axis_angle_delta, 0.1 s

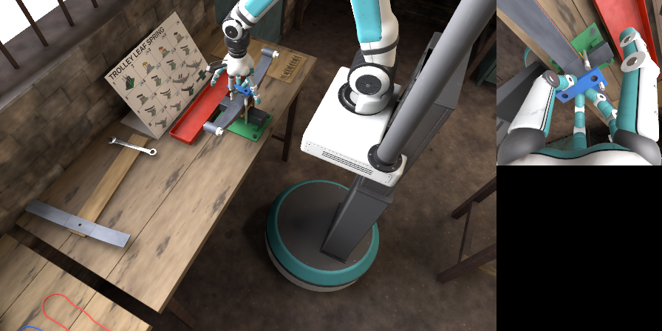R 470 34 1058, 0 -1 -100, -1 -100 1, 21, tips 0 -20 147, 90 -29 145, 9 15 146, -10 15 146, -91 -30 145. Base. Camera 30 793 1923, 25 -47 -85, -88 -47 0

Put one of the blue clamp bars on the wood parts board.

position: 1.9 -3.8 1.3; gripper: 0.6; thumb: 0.0 1.6 -0.9; index: 0.0 0.0 0.0; middle: -0.4 -1.0 -0.5; ring: 0.5 -1.2 -0.7; little: -0.1 0.0 -0.1
base: 0.0 0.0 0.0
